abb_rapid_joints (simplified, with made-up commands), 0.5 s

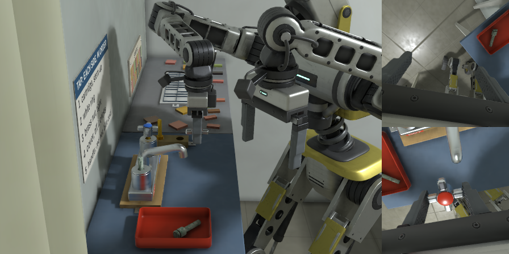R joints 112 29 -99 109 -71 86 -67, 380 -72 166, 1 -1 -100, -58 -82 0, 57. L joints 127 43 -104 73 113 -109 30, 477 293 317, 0 0 -100, 0 -100 0, 110. Torso joints 335. Base. Camera 1023 858 728, -50 -75 -43, -83 56 0
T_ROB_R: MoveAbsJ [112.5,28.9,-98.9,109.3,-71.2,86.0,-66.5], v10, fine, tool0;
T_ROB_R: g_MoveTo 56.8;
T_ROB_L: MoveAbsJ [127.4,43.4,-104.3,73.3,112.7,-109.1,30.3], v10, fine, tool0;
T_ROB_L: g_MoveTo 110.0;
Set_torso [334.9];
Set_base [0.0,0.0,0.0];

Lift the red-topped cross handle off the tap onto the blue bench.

T_ROB_R: MoveAbsJ [102.2,26.6,-108.3,117.9,-86.2,73.9,-55.7], v300, fine, tool0;
T_ROB_R: g_MoveTo 46.8;
T_ROB_L: MoveAbsJ [127.4,43.5,-104.4,73.4,112.6,-108.9,30.4], v10, fine, tool0;
Set_base [-0.2,0.0,0.0];
